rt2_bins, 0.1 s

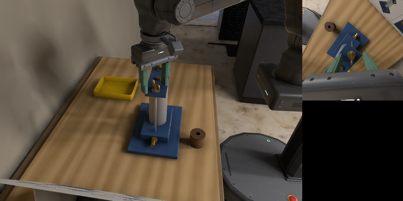R 623 357 1042, 0 0 -100, 78 62 0, 56. Base. Camera 592 883 1408, 6 -78 -62, -100 -8 0

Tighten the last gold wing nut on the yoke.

0 128 128 129 128 128 128 126 128 128 128
